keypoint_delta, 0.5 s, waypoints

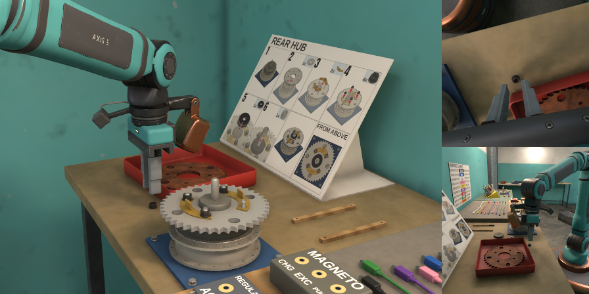R -126 390 938, 0 100 -1, -47 1 88, 22. Base. Camera 438, 0 32 95, 100 0 0

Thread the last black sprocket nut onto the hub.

R500533500500501501500500501 B500500500
